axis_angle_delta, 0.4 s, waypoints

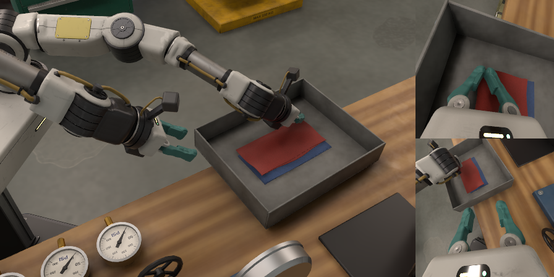R 534 -6 193, 62 43 -65, 57 -82 0, 40. L 724 299 22, 49 56 -67, 76 -65 0, 0. Camera 710 -485 757, -18 65 -73, 96 26 0

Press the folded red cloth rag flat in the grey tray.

right position: 0.0 0.0 0.0; rotation: -0.92 -0.33 0.20 0.4
left position: -2.8 -3.5 3.5; rotation: -0.75 0.66 -0.01 6.0
